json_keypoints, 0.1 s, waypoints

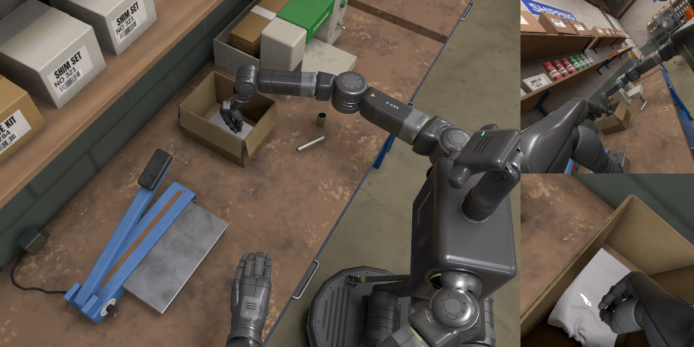R 643 -339 71, -34 19 -92, 87 -29 -39, 0, tips 14 41 123, 22 51 125, 5 50 125, -12 51 122, -28 52 109. L 441 262 341, 4 -54 -84, -6 84 -54, 96, tips 15 12 123, 21 -106 124, 4 -106 125, -13 -107 122, -28 -104 102. Camera 399 576 1294, 9 -52 -85, -98 -20 2
{"right": {"points": [683.7, -362.1, 181.0, 633.8, -336.0, 74.5, 651.2, -341.8, 66.8], "thumb": [14.5, 41.4, 123.4], "index": [21.8, 51.0, 125.3], "middle": [4.5, 49.9, 125.2], "ring": [-12.2, 50.8, 121.8], "little": [-28.0, 52.4, 109.2]}, "left": {"points": [436.2, 326.9, 441.4, 437.0, 310.4, 309.1, 444.1, 213.3, 372.2], "thumb": [15.0, 12.0, 123.1], "index": [21.1, -105.7, 124.2], "middle": [4.0, -106.2, 125.3], "ring": [-12.6, -106.9, 121.5], "little": [-28.1, -104.4, 102.2]}}

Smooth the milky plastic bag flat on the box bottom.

{"right": {"points": [672.7, -355.5, 154.2, 612.3, -322.0, 55.6, 628.9, -327.1, 45.7], "thumb": [15.3, 44.4, 123.4], "index": [21.5, 49.1, 124.6], "middle": [3.9, 48.4, 124.3], "ring": [-12.2, 50.9, 121.8], "little": [-27.9, 52.5, 109.2]}, "left": {"points": [437.3, 328.1, 440.6, 437.6, 310.7, 308.5, 444.8, 214.0, 372.2]}}
